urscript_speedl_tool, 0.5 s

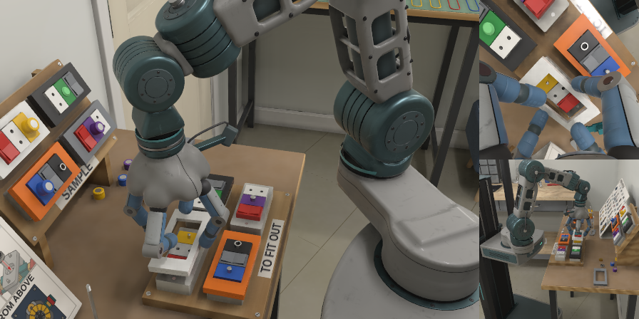R -85 520 541, 8 100 3, -23 5 -97, 48, tips 0 -33 129, 37 0 159, 0 34 127, -37 0 159. Base. Camera 1453, 0 58 81, 100 0 0

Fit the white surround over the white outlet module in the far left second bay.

speedl(in_tool([-0.001, 0.003, 0.028, 0.00, 0.00, 0.00]), a=5)
rq_move(179)
set_thumb([0.000, 0.000, 0.000])
set_index([0.000, 0.000, 0.000])
set_middle([0.000, 0.000, 0.000])
set_ring([0.000, 0.000, 0.000])
set_base([0.000, 0.000, 0.000])
